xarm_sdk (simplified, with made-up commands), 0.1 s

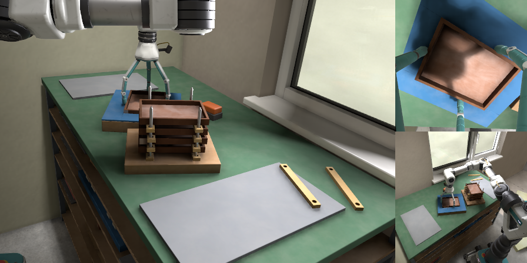R 384 -505 859, 3 -1 -100, -100 9 -3, 145, tips 0 -78 200, 69 39 200, -70 38 200. Base. Camera -738 -484 1290, 88 -17 -44, -15 -99 8
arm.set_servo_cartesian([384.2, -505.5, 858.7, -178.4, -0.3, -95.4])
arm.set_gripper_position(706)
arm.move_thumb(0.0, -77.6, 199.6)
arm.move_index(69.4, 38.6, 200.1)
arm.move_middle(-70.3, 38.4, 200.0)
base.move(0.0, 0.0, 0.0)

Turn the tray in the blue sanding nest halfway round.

arm.set_servo_cartesian([383.4, -505.1, 872.6, -178.4, 0.0, -95.2])
arm.set_gripper_position(633)
arm.move_thumb(0.0, -64.5, 201.5)
arm.move_index(48.5, 31.4, 202.9)
arm.move_middle(-49.6, 29.5, 202.9)
base.move(-0.1, 0.1, 0.0)
